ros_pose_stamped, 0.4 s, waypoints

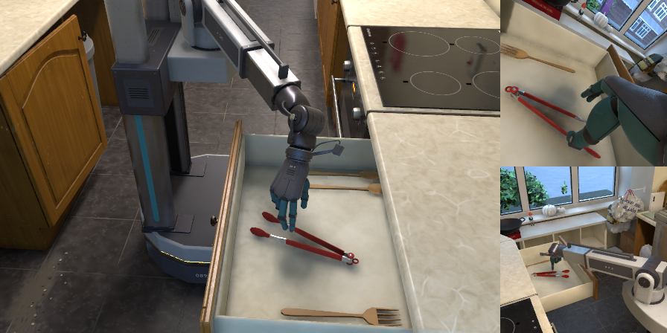R 340 -660 96, 11 -5 -99, -43 -90 0, 72, tips 15 4 122, 24 91 123, 6 91 123, -9 32 79, -18 32 70. Camera 287 -1462 893, -6 77 -63, 100 7 0
pose: {position: {x: 0.3397, y: -0.6604, z: 0.0958}, orientation: {x: 0.974, y: -0.219, z: 0.060, w: 0.013}}
gripper: {position: 0.0720}
thumb: {thumb_x: 0.0151, thumb_y: 0.0041, thumb_z: 0.1222}
index: {index_x: 0.0238, index_y: 0.0909, index_z: 0.1225}
middle: {middle_x: 0.0060, middle_y: 0.0912, middle_z: 0.1230}
ring: {ring_x: -0.0086, ring_y: 0.0315, ring_z: 0.0786}
little: {little_x: -0.0182, little_y: 0.0318, little_z: 0.0704}

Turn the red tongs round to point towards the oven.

pose: {position: {x: 0.3461, y: -0.6600, z: 0.0581}, orientation: {x: 0.974, y: -0.219, z: 0.059, w: 0.012}}
gripper: {position: 0.0721}
thumb: {thumb_x: 0.0152, thumb_y: 0.0039, thumb_z: 0.1222}
index: {index_x: 0.0238, index_y: 0.0910, index_z: 0.1228}
middle: {middle_x: 0.0060, middle_y: 0.0914, middle_z: 0.1230}
ring: {ring_x: -0.0087, ring_y: 0.0322, ring_z: 0.0781}
little: {little_x: -0.0176, little_y: 0.0319, little_z: 0.0705}
